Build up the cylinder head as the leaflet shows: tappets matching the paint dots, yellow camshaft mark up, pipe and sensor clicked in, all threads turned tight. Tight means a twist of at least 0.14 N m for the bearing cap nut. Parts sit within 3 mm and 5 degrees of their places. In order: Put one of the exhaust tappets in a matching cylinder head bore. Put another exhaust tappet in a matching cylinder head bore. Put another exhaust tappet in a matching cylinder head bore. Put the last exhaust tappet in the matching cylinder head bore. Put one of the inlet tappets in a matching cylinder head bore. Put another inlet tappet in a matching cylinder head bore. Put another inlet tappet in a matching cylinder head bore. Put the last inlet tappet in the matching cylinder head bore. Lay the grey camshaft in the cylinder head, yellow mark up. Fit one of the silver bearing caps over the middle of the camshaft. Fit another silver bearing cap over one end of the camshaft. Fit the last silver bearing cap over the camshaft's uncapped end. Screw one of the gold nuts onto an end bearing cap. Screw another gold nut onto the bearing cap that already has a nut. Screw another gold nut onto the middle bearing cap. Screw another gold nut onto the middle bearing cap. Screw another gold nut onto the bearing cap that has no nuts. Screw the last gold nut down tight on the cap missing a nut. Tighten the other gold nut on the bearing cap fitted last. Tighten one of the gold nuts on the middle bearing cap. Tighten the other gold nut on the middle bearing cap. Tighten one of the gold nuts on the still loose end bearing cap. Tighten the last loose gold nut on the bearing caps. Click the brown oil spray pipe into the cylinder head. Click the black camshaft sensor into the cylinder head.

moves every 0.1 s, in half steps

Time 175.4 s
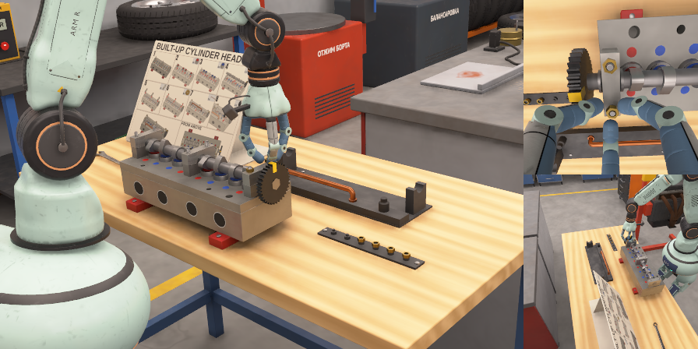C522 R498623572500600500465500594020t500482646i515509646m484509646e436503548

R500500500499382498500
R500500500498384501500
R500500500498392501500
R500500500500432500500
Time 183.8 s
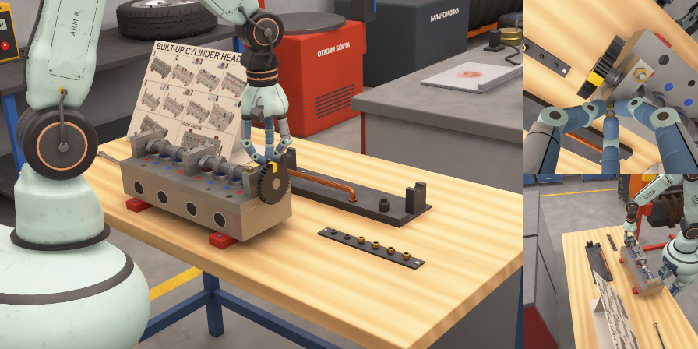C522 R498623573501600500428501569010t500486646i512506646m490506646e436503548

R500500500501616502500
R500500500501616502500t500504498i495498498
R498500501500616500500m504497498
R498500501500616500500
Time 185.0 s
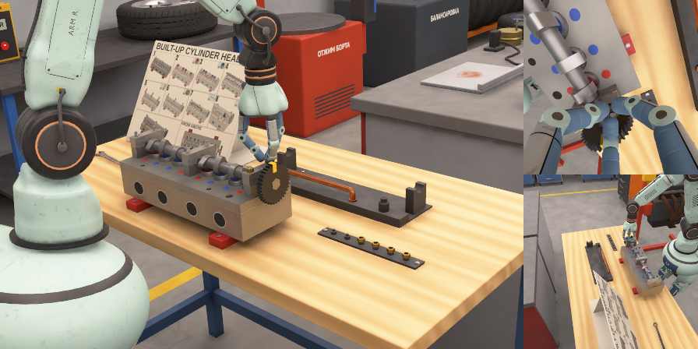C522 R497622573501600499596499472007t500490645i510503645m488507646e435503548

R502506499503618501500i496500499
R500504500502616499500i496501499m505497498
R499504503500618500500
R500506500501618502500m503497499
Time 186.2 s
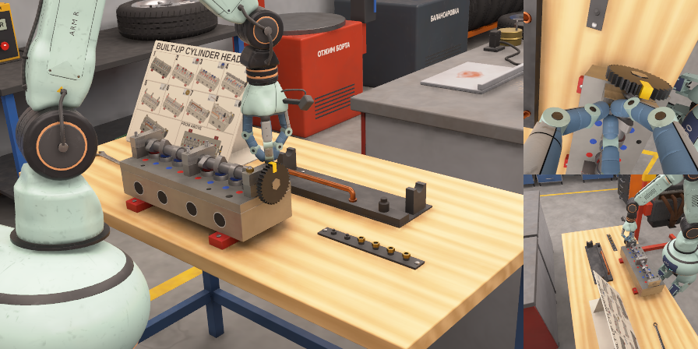C522 R498622573501600500415500448005t500490645i510503645m490505646e436503548

hold
R500500500500500500500
hold
Rm504498498
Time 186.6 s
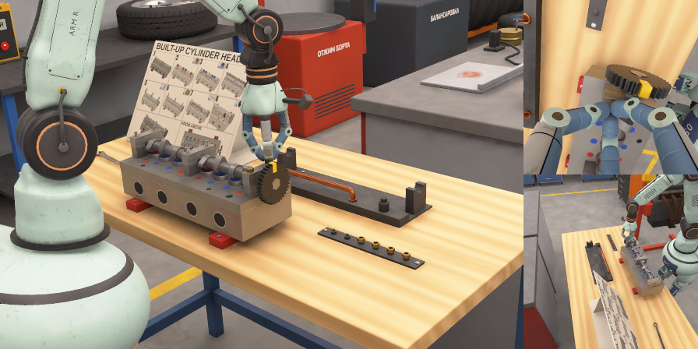C522 R498622573501600499414500448003t500491644i509503645m491504645e435503548

hold
R500500500500500500500
hold
Ri497500499
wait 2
Rt500499501i498501500m501500500
Rt500496502i502503501m497502501
Rt500492502i506505502m493504502
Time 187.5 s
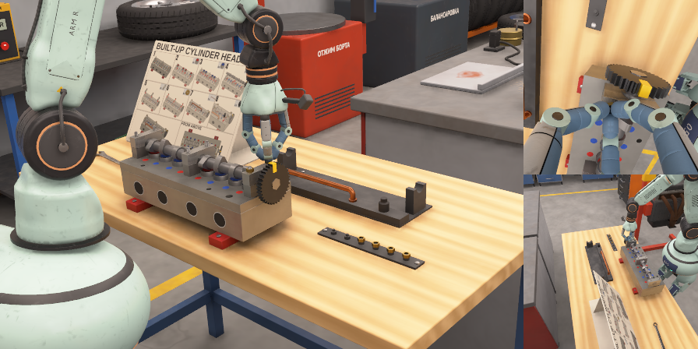C522 R498622573501600499414500448005t500488646i509505645m491505645e435503548

Ri507505502m492505502
hold
Rt500498500
hold
hold
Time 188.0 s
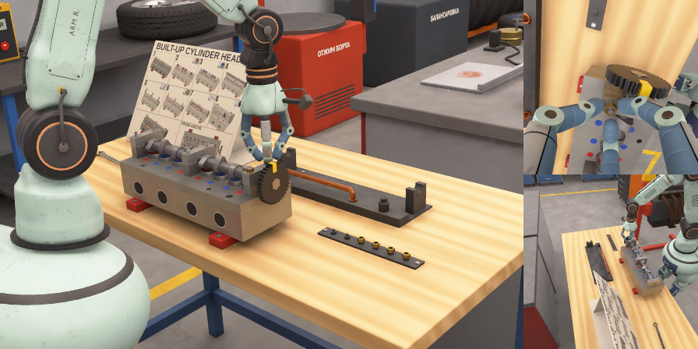C522 R498622573501600499414500448020t500482646i516509647m484509647e435503548

R500502500500468500500
R501504502500420500500
R501504502500392500500
R500502500500384500500
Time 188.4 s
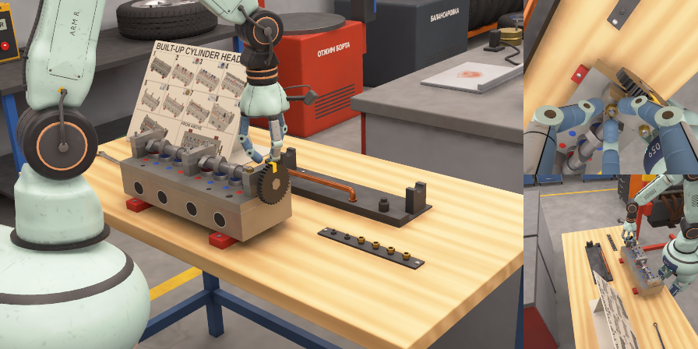C522 R498623573501600500450500413020t500482646i516509647m484509647e436503548

R500502500500382500500
R500500500500384500500
R500500500498384501500
R500500500498384501500
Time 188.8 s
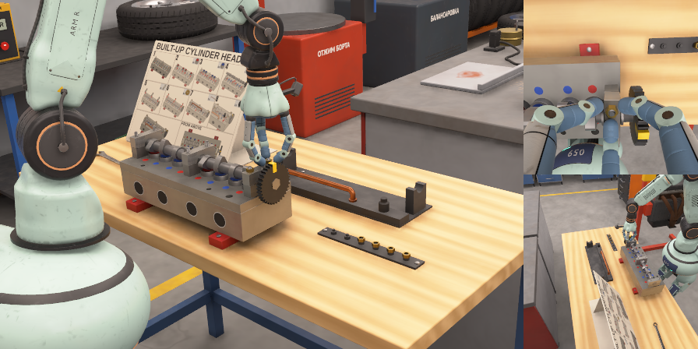C522 R498623573500600500536500407020t500482646i516509647m484509647e436503548

R500500500500382500500
R500500500500382500500
R500500500500384500500
R500500500500384500500
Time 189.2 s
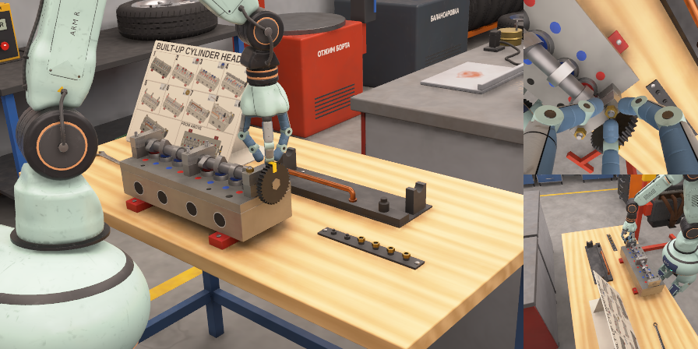C522 R498623573500600500595500469020t500482646i516509647m484509647e436503548

R500500500500384500500
R500502500500384500500
R500502500500384500500
R500500500500382500500
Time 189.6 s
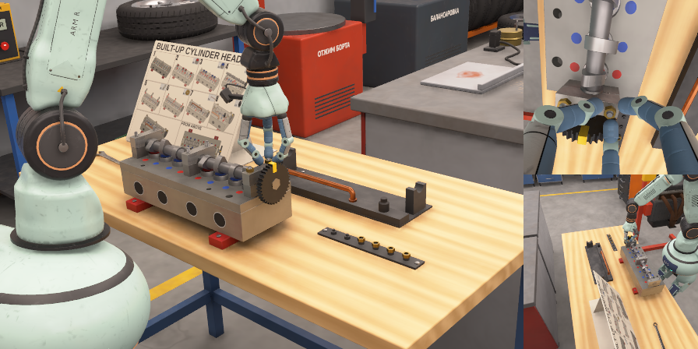C522 R498623573500600500584500555020t500482646i516509647m484509647e436503548

R500500500499384498500
R500500500499382498500
R500500500498382501500
R500500500498384501500
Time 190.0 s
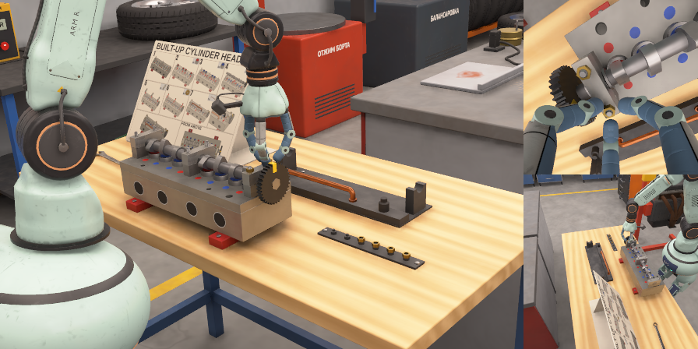C522 R498623573500600500510500600020t500482646i516509647m484509647e436503548

R500500500500384500500
R500500500499382498500
R500500500499382498500
R500500500500384500500
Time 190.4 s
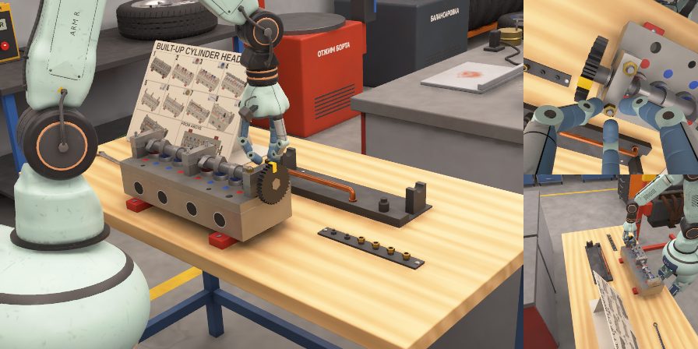C522 R498623573500600500429500570020t500482646i515511647m484509647e436503548

R501500497500414500500
R501500497500462500500i501496499
R501500497i502494499
Ri501498500
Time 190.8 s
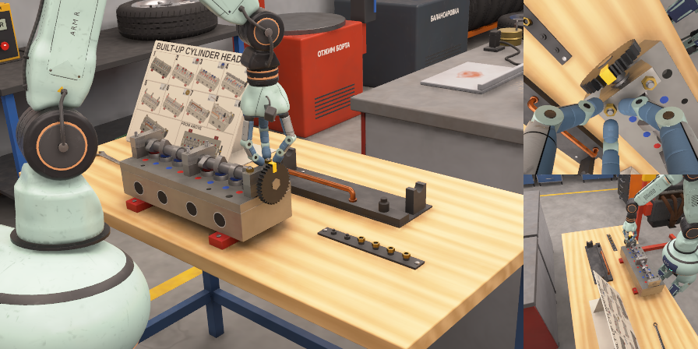C522 R498623573500600500408500538020t500482646i515509646m484509647e436503548

R500500500499500498500t500501500i500499500m501499500
Rt500505500i496498500m505497500
R499500498
Rt500505500i496498500m505497500
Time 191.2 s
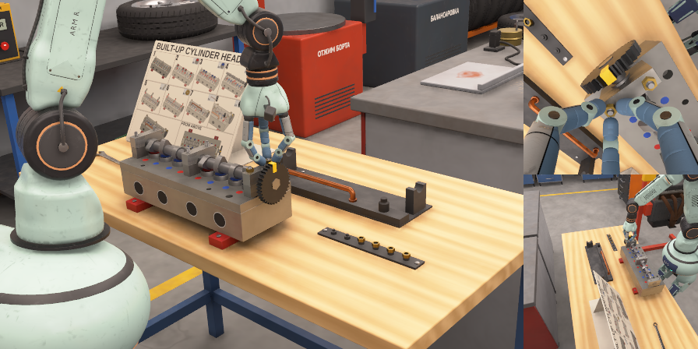C522 R498623573501600500408501538013t500486647i513507646m488507647e436503548

Ri496498500m505497500
R500500500501530502500t500499500i496498500m501500499
R500502500501578502500t500504498i496498498m505497497
R500502500500608500500t500509496i491496495m510494494
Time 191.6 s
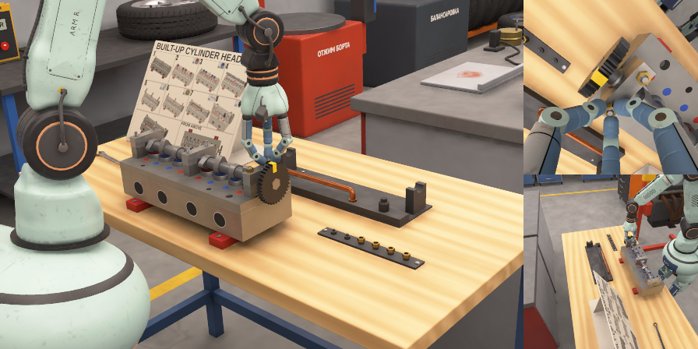C522 R498623573500600500422500562010t500486647i511506647m489507647e436503548

R500502500500616500500t500512494i487494491m514491491
R500502500500616500500i487493492m514491491
R500502500501618502500
R500502500501616502500i489494494m513491492
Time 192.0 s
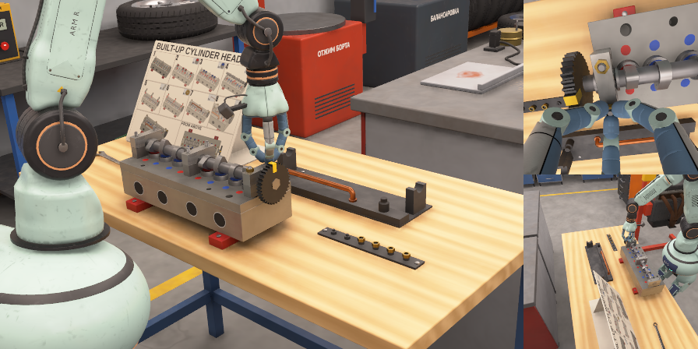C522 R498622573500600500498500600002t500491645i508504644m493505645e436503548

R499506498501618502500t500505498i494497497m507495496
R499506498500616500500i493496496m509495495
R499506498500616500500t500504498i492496495
R499506498501616502500t500505498i491495495m511494494
